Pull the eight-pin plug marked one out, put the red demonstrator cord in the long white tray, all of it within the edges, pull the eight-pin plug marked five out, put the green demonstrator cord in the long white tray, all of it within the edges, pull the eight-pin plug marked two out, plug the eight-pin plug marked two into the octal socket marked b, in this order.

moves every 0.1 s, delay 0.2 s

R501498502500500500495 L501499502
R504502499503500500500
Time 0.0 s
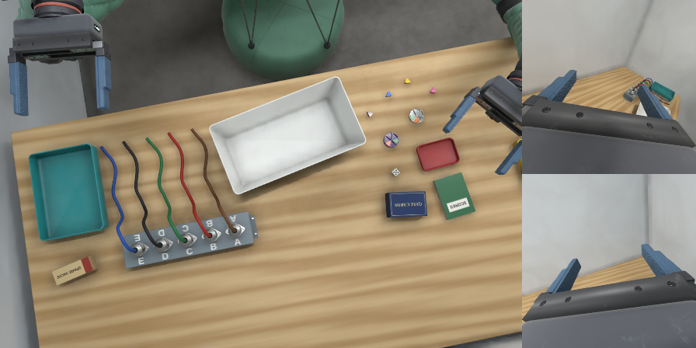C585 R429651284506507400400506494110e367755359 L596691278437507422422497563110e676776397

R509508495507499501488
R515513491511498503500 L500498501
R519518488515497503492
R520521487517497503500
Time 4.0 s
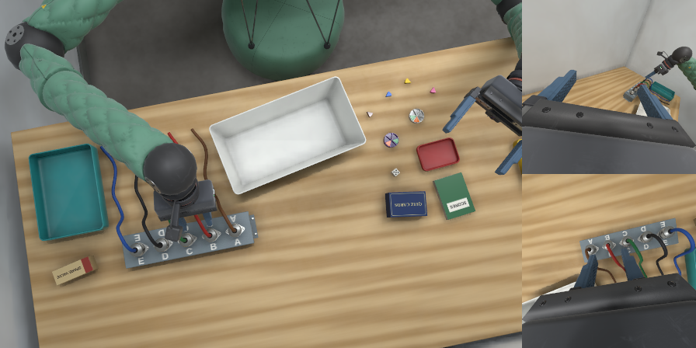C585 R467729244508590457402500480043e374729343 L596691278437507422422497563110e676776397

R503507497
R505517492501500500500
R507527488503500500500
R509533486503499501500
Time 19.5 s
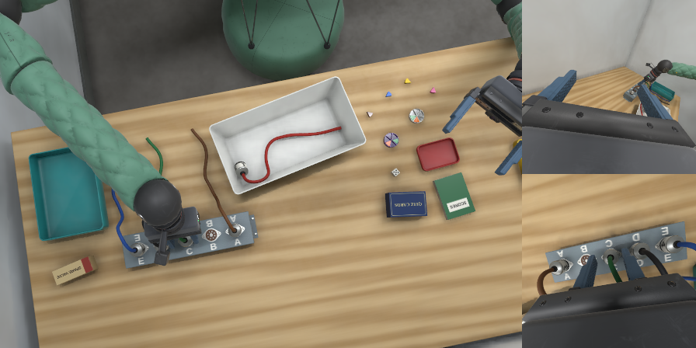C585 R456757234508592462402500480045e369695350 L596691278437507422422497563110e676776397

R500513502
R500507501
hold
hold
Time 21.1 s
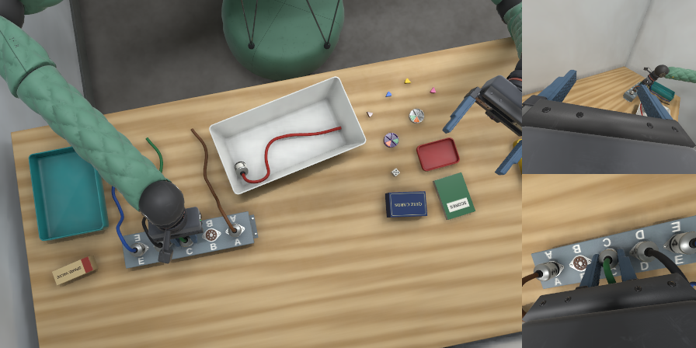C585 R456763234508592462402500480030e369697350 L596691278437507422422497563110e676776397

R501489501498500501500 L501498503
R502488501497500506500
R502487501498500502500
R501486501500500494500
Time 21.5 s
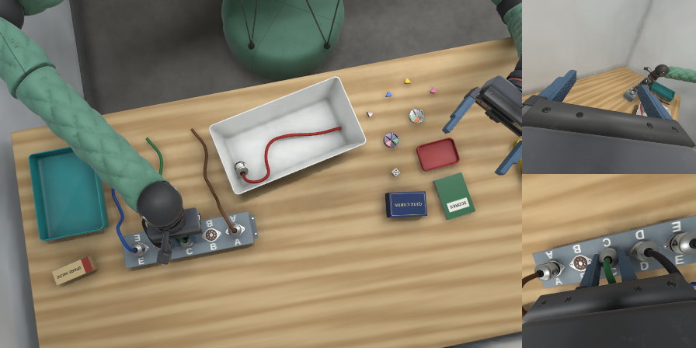C585 R456763234506592462402498480030e369696349 L596691278438507422422497562110e677776397

R500485501499500496500
R501483502497500504500e507492493
R502481501497500504500e508491492
R502484501499500500500e505495495
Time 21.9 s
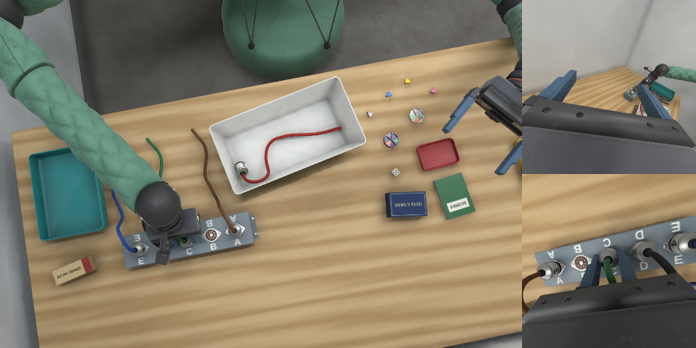C585 R456761234507592462402500480030e369696350 L596691278438507422422497562110e677775397

hold
R499499500
hold
R501497502500500500500
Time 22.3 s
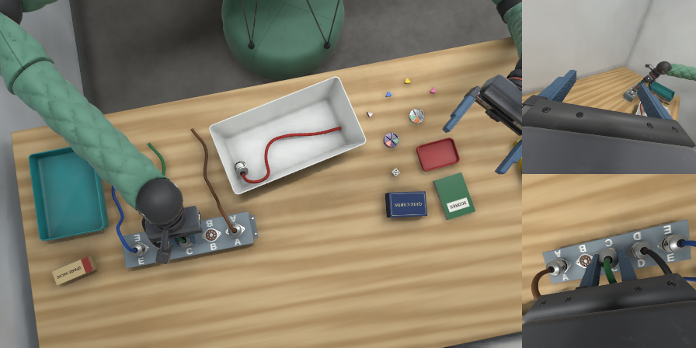C585 R456757234508592462402500480030e368695350 L596691278437507422422497563110e676776397

R501495502
R500488502
R500479502
R500467504
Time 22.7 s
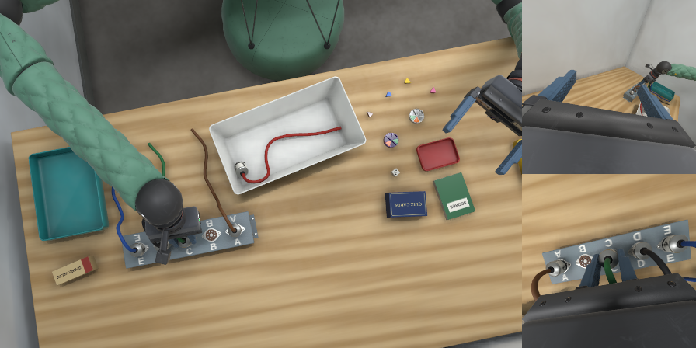C585 R456756234508592462402500480030e368695350 L596691278437507422422497563110e677776397

R500458507
R498452514e500489503
R497448520e497489507
R497447521e497492506
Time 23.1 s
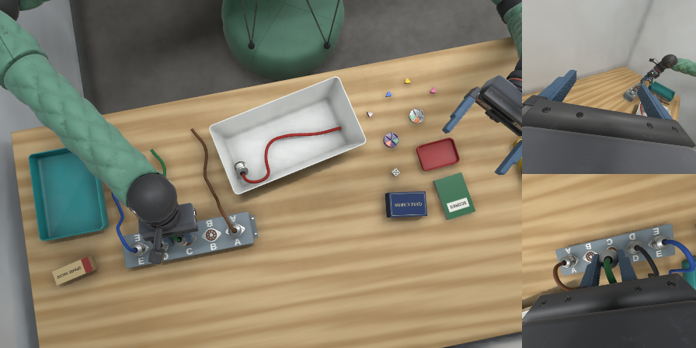C585 R456740237508592462402500480030e367692353 L596691278437507422422497563110e677776397

R497448520500501500500e499491504
R496450517500507500500e502488501
R496451515500513501500e506484497
R497451513500517501500e509482494
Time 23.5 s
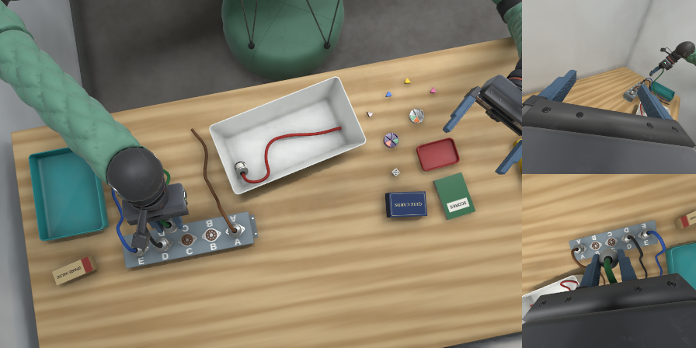C585 R454718245507592461401500484030e364689357 L596691278437507422422497563110e677776397

R498451512499518501500e511479493
R501453513499518501500e513477492
R505458515499518501500
R510466517499518501500
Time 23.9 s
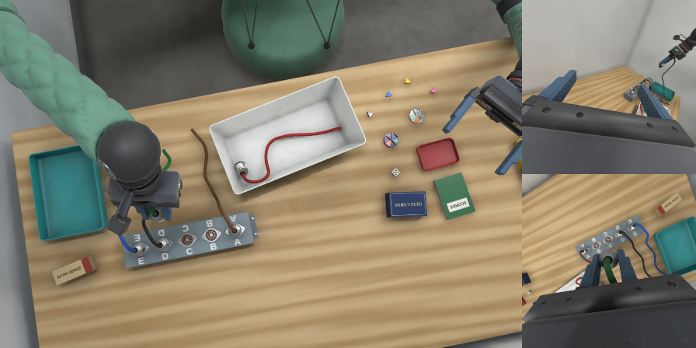C585 R453698250495591460400499510030e367681357 L596691278437507422422497563110e676776397

R514474519499518501500
R519482521499518501500
R524487523500518501500e520477488
R528492524500518501500e522476487
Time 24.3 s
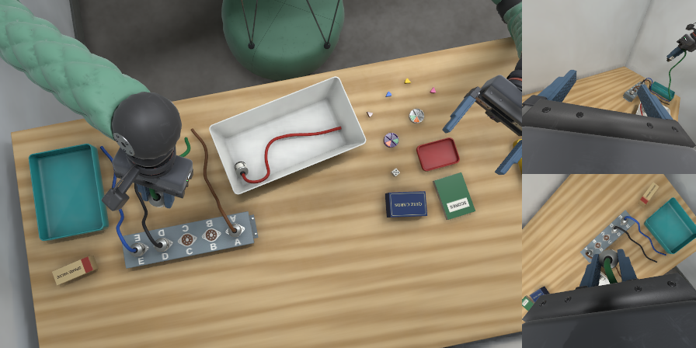C585 R458687257484591461407499536030e372673354 L596691278437507422422497563110e676776397

R531496526499518501500e522479486
R533498528499518501500e524479485
R533499528499518501500e527479484
R533499527500518501500e528479484
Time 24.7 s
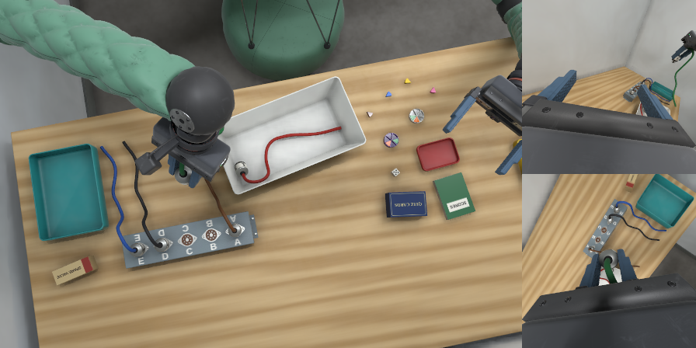C585 R471686268472590466420498560030e380664350 L596691278437507422422497563110e676775397

R534499527500518500500e531471488
R534499528499517500500e532465493
R533498529499518501500e533469492
R533498528499518500500e534476488
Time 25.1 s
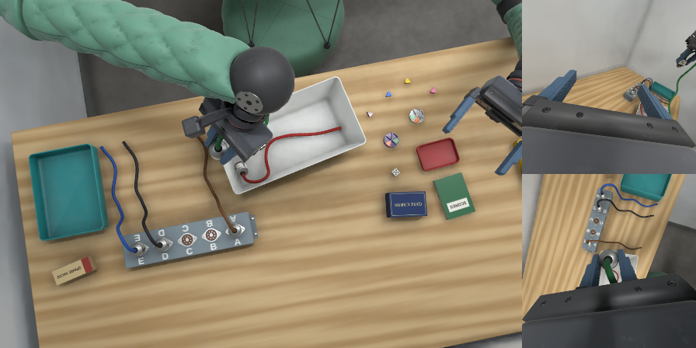C585 R485686279463589473439499579030e391651347 L596691278437507422422497563110e676775397

R534499527500518500500e537472492
R532499526500517500500e538466498
R530498526499516501500e536471497
R524497521499512500500e528483494
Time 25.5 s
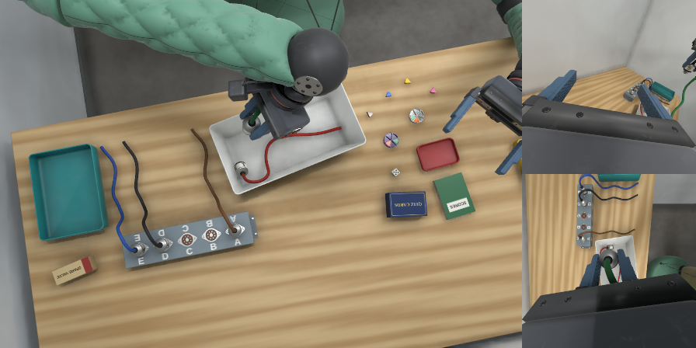C585 R499686290457589483462499592030e405638346 L596691278437507422422497563110e676776396

R517498515500509500500
R508499507
hold
hold
